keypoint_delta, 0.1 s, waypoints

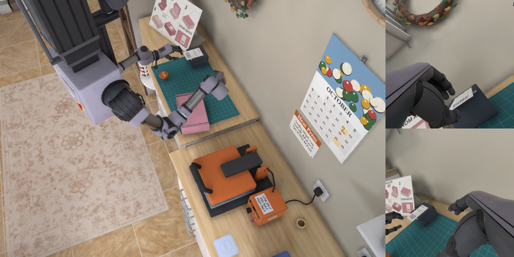R 58 1283 1178, -57 61 55, 71 3 71, 96, tips 16 -12 123, 26 104 125, 5 106 125, -11 40 66, -27 38 60. L -125 1392 1477, 71 64 28, -60 76 -24, 28, tips 15 -25 124, 22 -68 125, 5 -68 125, -11 -40 66, -27 -38 59. Base. Camera 1497, -2 83 55, 100 3 0

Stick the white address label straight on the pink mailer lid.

R500500500t500500500i500501500m500500500r500500500l500500500 L519515507497503497503496499t500500500i500500501m500500500r500500500l500500499 B500500500
